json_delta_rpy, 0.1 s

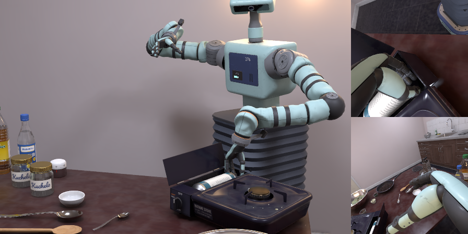R 451 -36 468, 9 88 -47, 99 -12 -3, 81, tips 13 -10 103, 18 89 104, 3 90 105. L 411 362 73, 4 43 -90, -27 88 40, 13, tips 12 -27 105, 18 -52 106, 4 -52 105. Camera 1390 1499 615, -52 -82 -22, -85 53 1

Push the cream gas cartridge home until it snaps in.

{"left": {"position": {"x": 1.5, "y": -0.1, "z": 0.7}}}
